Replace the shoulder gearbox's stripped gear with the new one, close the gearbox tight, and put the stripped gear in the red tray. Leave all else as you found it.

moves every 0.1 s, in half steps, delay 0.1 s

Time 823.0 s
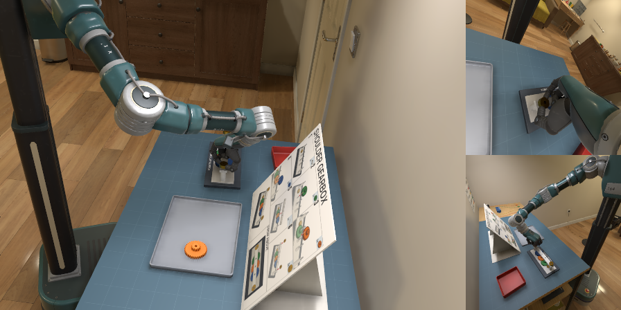C534 R505686500500600500428500569008t519530606i518564608m506545563r490542556l478542550e453616458

R497498503498504499500t500499500i500501500r500499500
R497500501498510499500t500499500i500502500r500499500
R497500501500526500500t500498500i500502500
R496500500500544500500t500497500i500502500
R496500498500566500500t499495501i499504500
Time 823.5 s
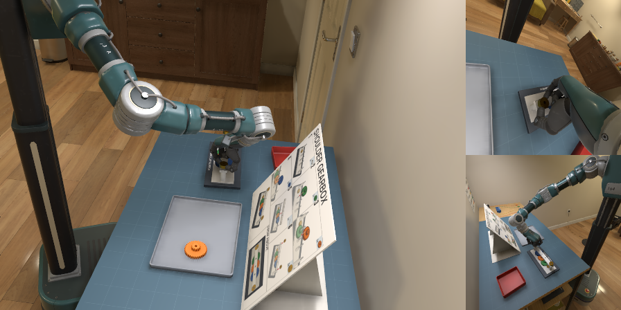C534 R505686501500600500434500575011t519529607i518566608m506545563r490542556l478542550e452616456

R497500497500586500500t499496500
R499498497500606500500t499498499m500500501r500500501l500500501e434472435
R499498497499616497500t499500499m500499506r500500503l501498503
R498498499501604498500m500498507r500499503l501498505
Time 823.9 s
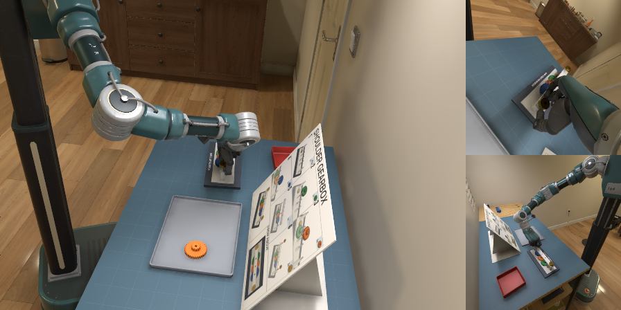C534 R505687500499600500484500599018t518524606i517569608m506545563r490542556l478542551e442614447

R498498499501588498500m500499507r500499507l501497504
R498500499499578497500m500500505r500499505l500499505
R496500500499574497500m500501504e472478479
R494498504501570498500r500500502l500501503e455518494
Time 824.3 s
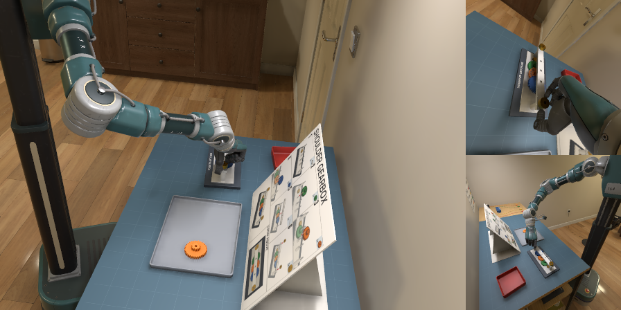C534 R505687499500600499547501588017t517524606i517570608m506543572r490541563l479539556e433605437

R496498505503570499500r500500502l500500502e432568512
R495500502500576500500e419600533
R496500498500590500500r500500501
R496498498498602499500
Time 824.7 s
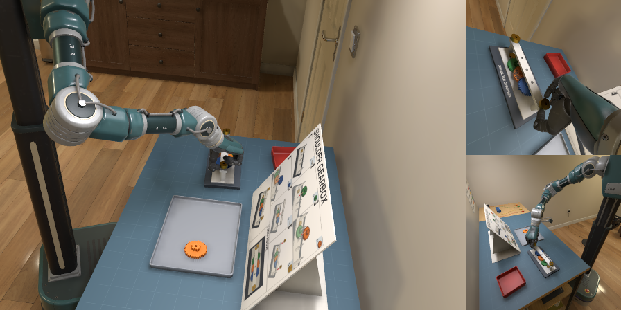C534 R504687500500600500583500555017t517524606i517570608m506544574r490540565l478539559e421615439

R496500498498614499500
R497500501498620499500
R497500503497624501500
R496498505497624501500
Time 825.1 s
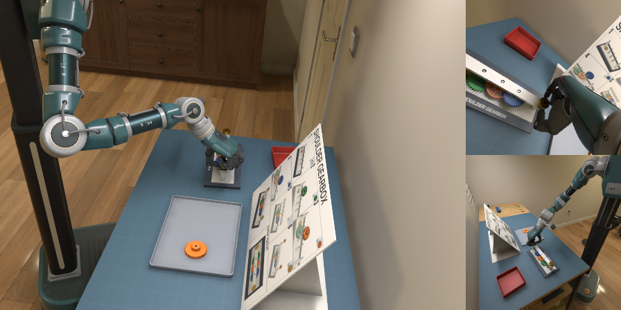C534 R504686499500600501599500484017t517524606i517570608m506544574r490540566l478539560e408640460

R495498507499626502500
R497500507499620502500e559534633
R496500509499580502500e552512578
R498498506497536501500e530500528
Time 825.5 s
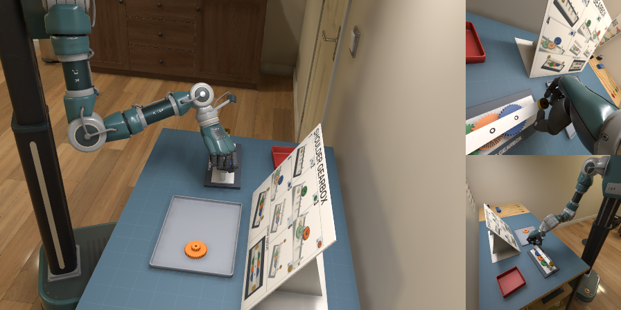C534 R503686499501600501552501415017t517524606i517570608m506544574r490540566l478539560e413653490

hold
R497498503499500502500
hold
Rt500505500i501495500
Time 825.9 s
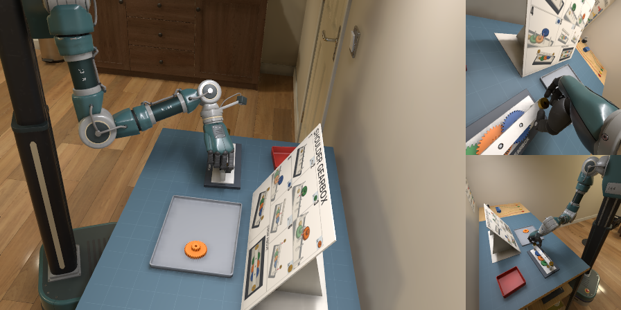C534 R503686500500600500538500408017t517524606i517570608m506544574r490540566l478539560e417653494

hold
Ri501495500
Ri500500499
hold
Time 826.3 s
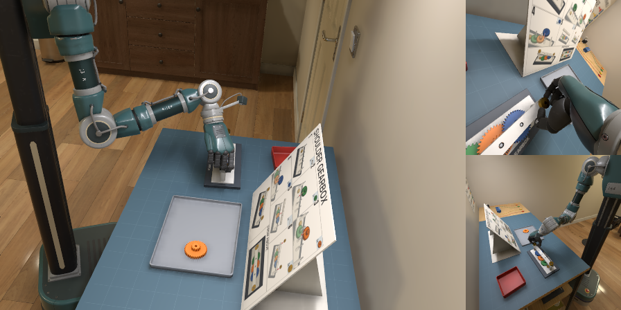C534 R503686500500600500539500408011t517529606i518566608m506544574r490540566l478539560e417653494

Rt500500499i500496498l501500499
Rt500503498i501492497m500500497r500500497l501500497
Rt501506497i502489496
R497498501500488500500m500500497r500500497l501500497
R497498501500462500500t501508498m500500497r500500497l501501497
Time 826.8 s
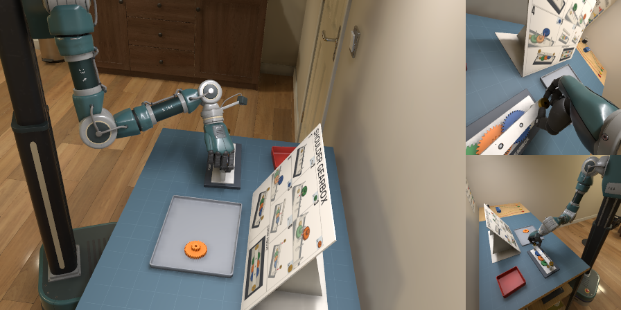C534 R504686500500600500539500408010t518529605i518564607m506544571r490540563l479539557e417653494

R499500502500430500500i501490496m500500497
R500500500500404500500t499504499i501493498m500500497r500500497l500500498e459468385
R500500500500388500500t499503499i501494498m500500497r499500497l500500498
R502502501500382500500t499504498i501493497m500500497l500500498
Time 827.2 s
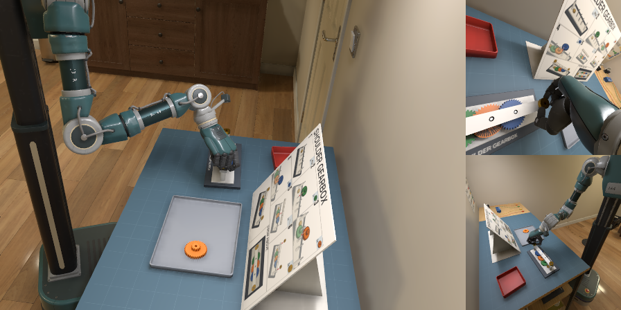C534 R504686499499600499579500439009t518529606i518564608m506544567r491540560l479540554e411650480

R501502503500380500500t500506498i502492497m500500497r500501498l500501498e500406350
R501502503502380501500t500506497i502491496m500500497
R500502504502386501500t500507497i502490496m500501498r500501499l500501499
R501500503502400501500i501491496r499501499l500501499
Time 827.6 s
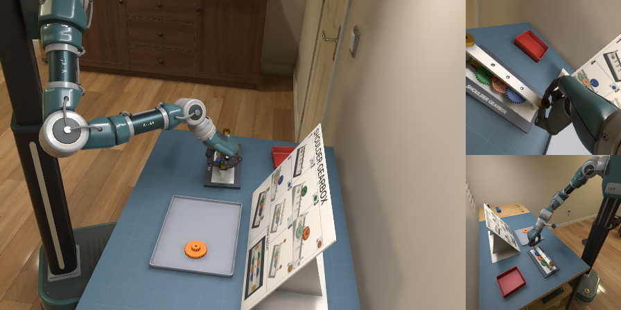C534 R504686499499600499598501518009t518530606i518563607m506544564r490541557l479540552e412633451

R498500504502410501500
R499500502502418501500r500501499
R502500501502426501500
R502500501502430501500t500505498i501492497r500501499
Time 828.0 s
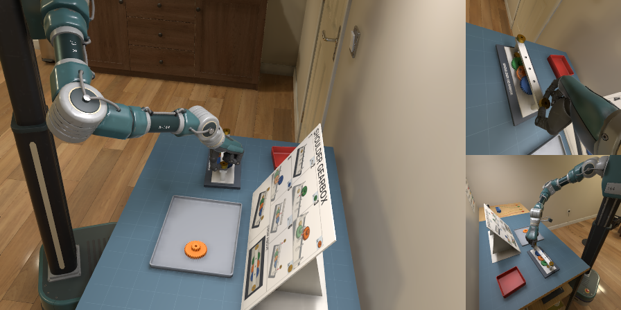C534 R504686500499600499570501571009t518530606i518563607m506545563r490542556l478541551e426609437

R501500503502426501500t500506497
R501500503503414499500t499507497
R500500504503402499500i502491496
R500500506502392501500
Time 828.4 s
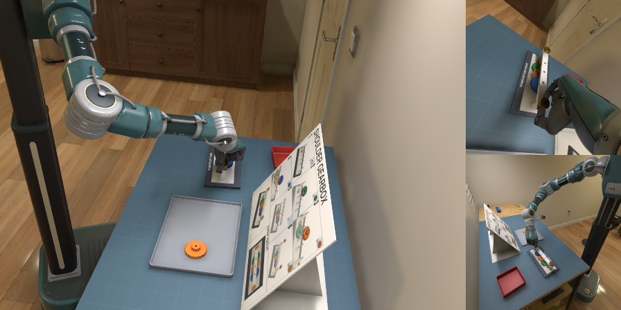C534 R505686500500600499523501597009t519530606i518563608m506545563r490543556l478541551e434608439

R498500506499384502500
R497498507499380502500
R497498507499384502500e582512574
R498498506499420502500e559500551
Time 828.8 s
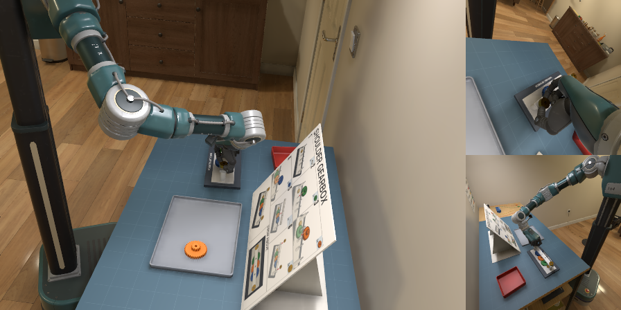C534 R505686500501600500447500585009t519530606i518563608m506545563r490543556l478541551e446616451

R496498505499464502500
R497498503
hold
Rt499505498i501492497
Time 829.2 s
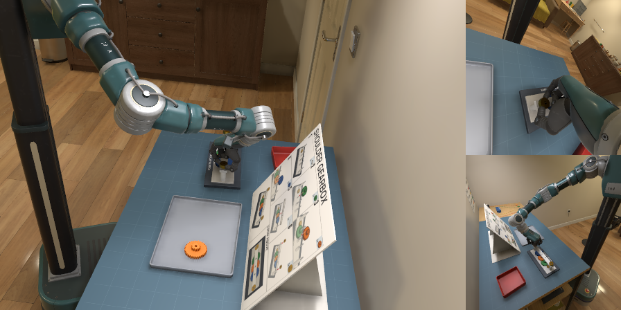C534 R504686500500600501428500569009t519530606i518563608m506545563r490543556l478541551e453615457

Rt499503499i500496498
Rt500501500i500499500
R498498504500502500500t500499500i500501500
R498500504500506500500t500498500i501501500
R497500503500516500500t499497500i500502500
R497500501498532499500t499497500i500503500
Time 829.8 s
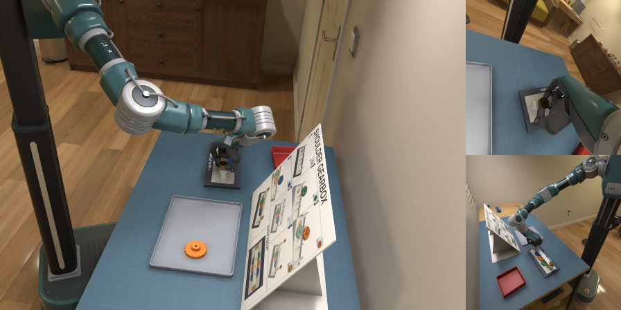C534 R505686501500600500430500571011t519528606i518565608m506545563r490543556l478541551e453616457

R498498499498552499500t499496500i499504500m500499504r500498502l500499502
R496498498500576500500t499496500m500500506r500498506l500498505
R496500498500596500500t499498500m500500506r500499505l500499504
R497500497501612498500t499500500m500500506r500500503e433466433
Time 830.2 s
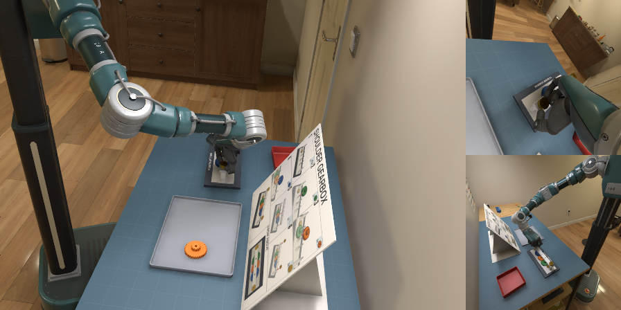C534 R505686501500600500464500593018t518524606i518569608m506544568r490541560l478540554e447615451

R499498497501610498500m500499505r500500502l501500502
R498496499501596498500r500500502
R498498499501582498500m500500502r500500502l500500502
R498500499501574498500r500500502l500500502
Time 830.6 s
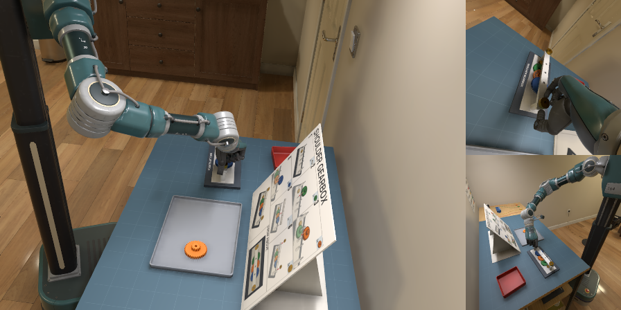C534 R505686500499600499534501594017t517524606i517569608m506543573r490541563l479540557e436607439

R496500500500570500500r500500502e472490484
R495498507500568500500r500500502e453532498
R495498507501568498500l500500501e430574516
R495500502501576498500e418600535
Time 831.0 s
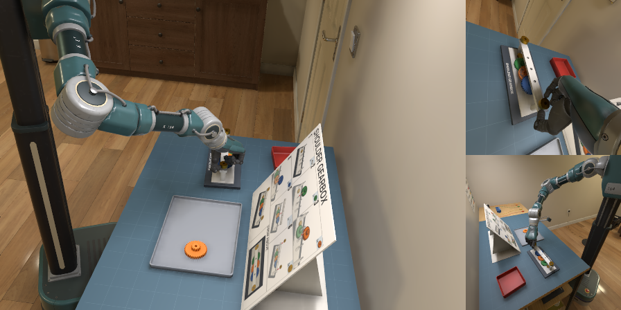C534 R505686500499600500573501568017t517524606i517569608m506544574r490541565l478540558e429606436

R494500498498590499500
R496500498498604499500l501499501
R498498499498616499500
R497500501498622499500
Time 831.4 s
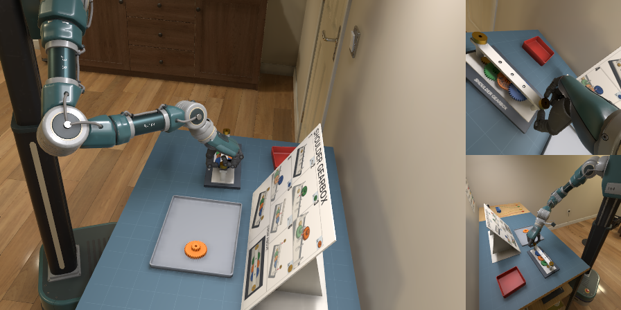C534 R504686500500600500599500511017t517524606i517569608m506544574r490541566l479539560e413627447

R497500503497626501500
R496500505499626502500
R496500505499626502500e545556651
R495500507499614502500
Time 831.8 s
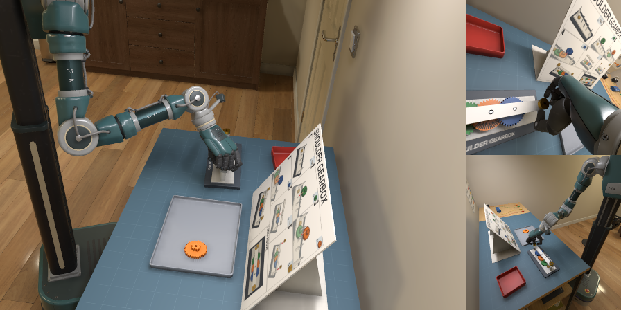C534 R504686499501600501573500432017t517524606i517569608m506544574r490541566l479539560e409649476

R495498507497572501500
R495498507
hold
R497500503501500503500
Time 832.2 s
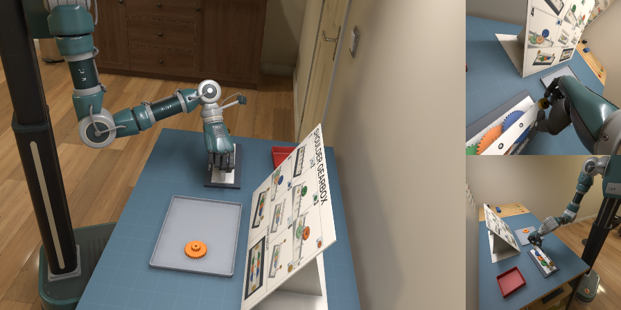C534 R504686500501600500539499408017t517524606i517569608m506544574r490541566l479539560e416653494

hold
Ri499499499
Rt501505500i500495500
hold
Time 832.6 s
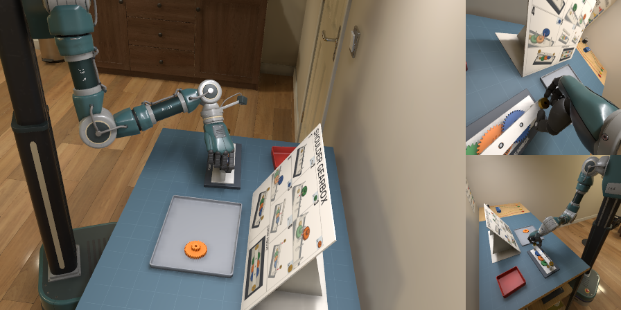C534 R504686500500600500539500408017t517524606i517569608m506544574r490541566l479539560e417653494

Ri501495500
Rt500502500i500500499
Rt499498500i500499499
Rt500501499i501495498m500500499l500501499
Rt500505498i501491497m500500497r500500497l500500497
Rt501507497i502490496l501500497
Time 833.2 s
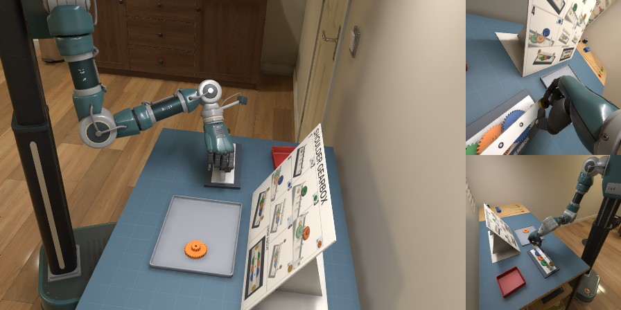C534 R503686500500600500539500408012t517528606i517566608m506544574r490541566l479539560e417653494

Rm500500497r500500497l501500497
Rt501508497i502490496m500500497r500500497l501501497
R498498504498482499500m500500497
R499498502498456499500m500500497r500500497l500500498
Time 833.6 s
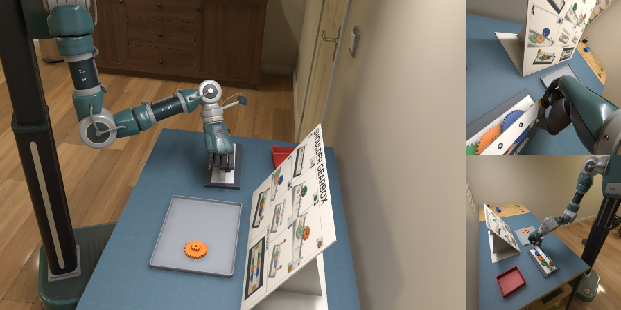C534 R503686500500600500538500408009t518529606i518564608m506544570r490541562l479539556e417653494

R500500500500424500500m500500497l500500498e464482411
R500500500500400500500m500500497r500501497l500500498
R500500500500384500500e467444356
R502500501500380500500m500500497l500501499
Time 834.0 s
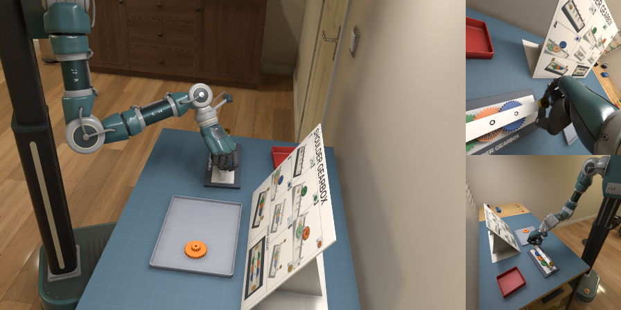C534 R504686499499600500575500434009t517530606i518564608m507544566r490541559l479540553e411650479

R501500503501380498500m500501498r499501498l500501499
R501502503503380499500
R500502504502388501500
R500502504502402501500r500501499l500501499
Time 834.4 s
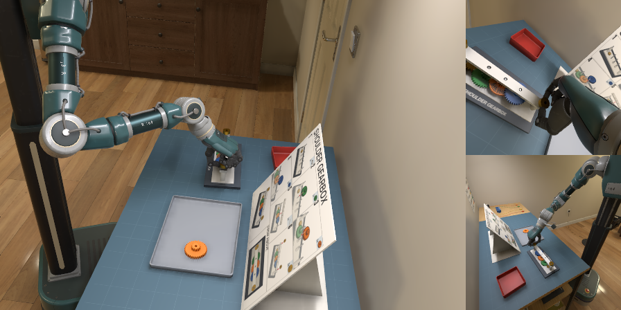C534 R504686499500600499599500512009t517530606i518564608m507545563r490542556l479541552e411632451

R500502504502412501500
R500500504502420501500
R499500502500428500500e560438486
R499500502501432498500
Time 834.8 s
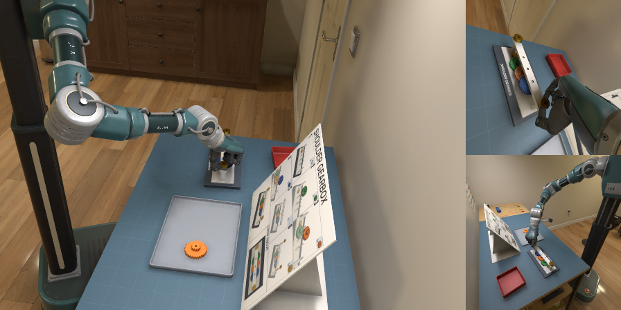C534 R504686499499600499572501569010t517530606i518564608m507545563r490543556l478542551e427609437

R498502504502426501500
R498500506502410501500
R498500506502398501500
R497500507502388501500
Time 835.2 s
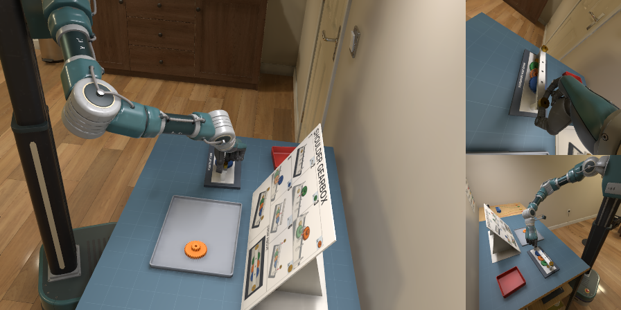C534 R505686500500600499528501596009t518530606i518564608m507545563r490543556l478542551e434609440

R497500507502384501500
R495500507499380502500
R495500507499390502500e578508568
R496498505499430502500
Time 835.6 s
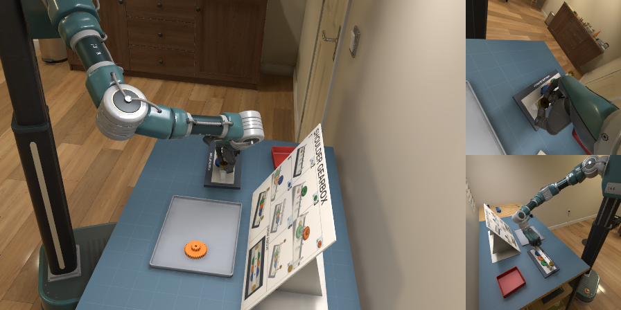C534 R505686500501600500452500588010t518530606i518564608m507545563r490543556l478542551e447616452

R495498502499470502500
hold
hold
R497500503
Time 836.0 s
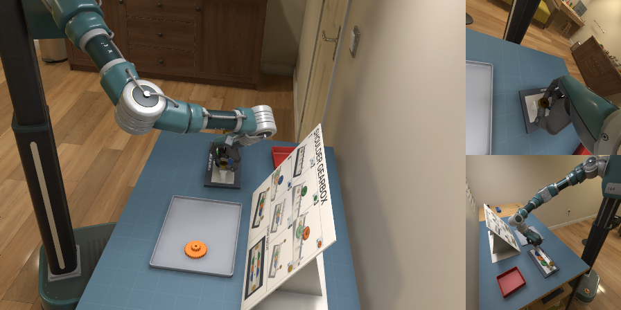C534 R505686500500600501427500569010t518529606i518564608m507545563r490543556l478542551e453616457

R497500503498502499500t500504498i500495498
Rt500499500i500500501
R497500503500506500500i500501500
R497500503500512500500t500498500i500502500
R497500501500526500500t500498500i500502500
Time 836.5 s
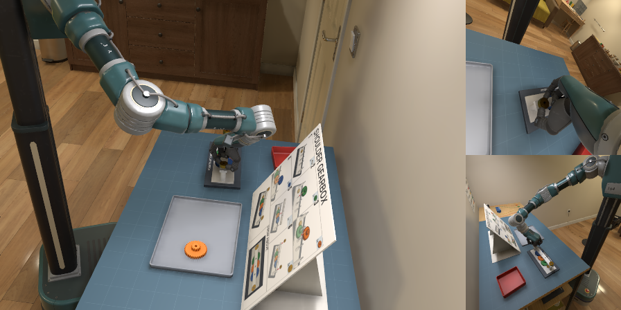C534 R505686501500600500429500571011t518528606i518565608m507545563r490543556l478542551e453616457

R497500501500542500500t500496500i500503500
R498500499500566500500t499496500i500504500
R499500497498588499500m500500501
R498498495498606499500t499500500m500499505r500499502l500499501
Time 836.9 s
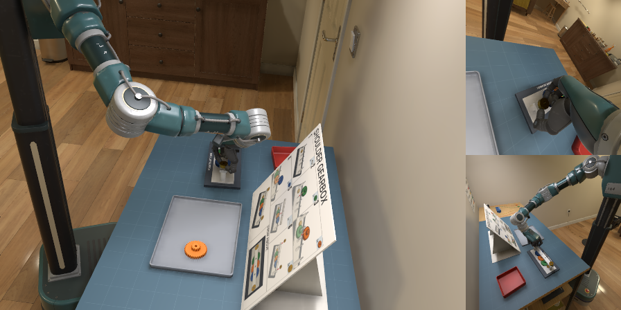C534 R505686501500600500451500587017t518524606i518568608m507545563r490543556l478542551e448615453

R497498497501614498500m500500506r500498506l501498505e433458433
R498496499501604498500i499500499m500500506r500499504l500499504
R498498499501588498500m500500506r500499507l501499506
R500498500501578498500
